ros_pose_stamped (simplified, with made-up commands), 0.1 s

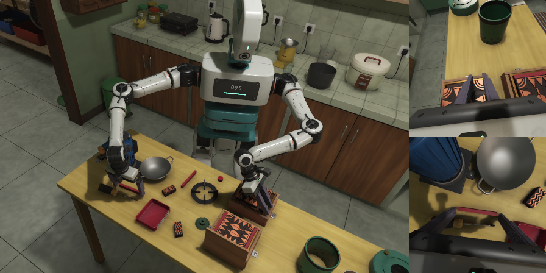R 466 -435 26, -17 5 -98, 29 96 0, 128. L 539 175 88, 25 52 -82, 90 -44 -1, 29. Base. Camera 1266 -99 1056, -76 -1 -65, -8 99 7
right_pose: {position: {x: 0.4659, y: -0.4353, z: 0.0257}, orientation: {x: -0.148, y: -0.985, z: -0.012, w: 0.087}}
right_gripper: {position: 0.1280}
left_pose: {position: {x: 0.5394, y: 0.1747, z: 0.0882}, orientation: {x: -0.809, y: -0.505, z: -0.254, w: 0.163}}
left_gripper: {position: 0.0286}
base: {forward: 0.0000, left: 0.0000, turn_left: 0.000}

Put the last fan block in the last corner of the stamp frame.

right_pose: {position: {x: 0.4659, y: -0.4355, z: 0.0257}, orientation: {x: -0.152, y: -0.985, z: -0.016, w: 0.086}}
right_gripper: {position: 0.0880}
left_pose: {position: {x: 0.5393, y: 0.1747, z: 0.0872}, orientation: {x: -0.808, y: -0.506, z: -0.257, w: 0.160}}
left_gripper: {position: 0.0386}
